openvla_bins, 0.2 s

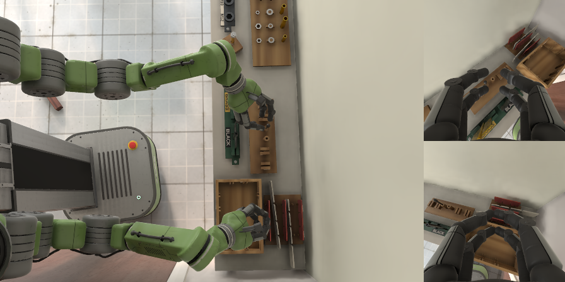R 130 212 1021, 64 -10 76, 31 94 -13, 0, tips 19 -7 146, 18 6 146, -18 7 146, -18 -6 146. L 141 -60 1081, 51 56 65, -67 74 -11, 19, tips 19 18 147, 18 -18 146, -18 -18 146, -18 18 147. Camera 1261, 0 -14 -99

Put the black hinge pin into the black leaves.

128 128 128 128 128 128 1 128 128 128 128 128 128 128 128 128 128 128 128 137 126 153 128 122 100 39 128 128 128 128 128 128 128 128 128 128 128 128
